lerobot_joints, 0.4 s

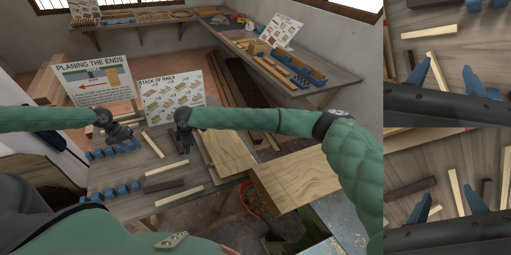R joints 71 13 -98 107 69 -84 -27, 554 181 922, -1 1 -100, -83 -56 0, 62. L joints 75 88 -108 124 98 -48 40, 475 424 919, -3 -47 -88, -28 85 -45, 62. Torso joints 824. Base. Head 16 49. Camera 136 29 1580, 63 18 -76, 27 -96 0
{"right_j1.pos": 71.0, "right_j2.pos": 12.6, "right_j3.pos": -97.7, "right_j4.pos": 107.4, "right_j5.pos": 68.8, "right_j6.pos": -83.5, "right_j7.pos": -27.0, "right_grip.pos": 57, "left_j1.pos": 74.5, "left_j2.pos": 87.8, "left_j3.pos": -108.3, "left_j4.pos": 124.0, "left_j5.pos": 98.1, "left_j6.pos": -48.4, "left_j7.pos": 40.4, "left_grip.pos": 56, "t1.pos": 823.7, "forward.pos": 0.0, "left.pos": 0.0, "turn_left.pos": 0.0, "pan.pos": 15.9, "tilt.pos": 48.8}

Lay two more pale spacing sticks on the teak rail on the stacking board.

{"right_j1.pos": 69.4, "right_j2.pos": 3.8, "right_j3.pos": -98.8, "right_j4.pos": 106.8, "right_j5.pos": 67.1, "right_j6.pos": -86.6, "right_j7.pos": -20.0, "right_grip.pos": 57, "left_j1.pos": 73.5, "left_j2.pos": 96.5, "left_j3.pos": -108.4, "left_j4.pos": 116.1, "left_j5.pos": 114.9, "left_j6.pos": -44.5, "left_j7.pos": 45.9, "left_grip.pos": 56, "t1.pos": 824.3, "forward.pos": 0.0, "left.pos": 0.1, "turn_left.pos": 0.0, "pan.pos": 15.8, "tilt.pos": 48.7}
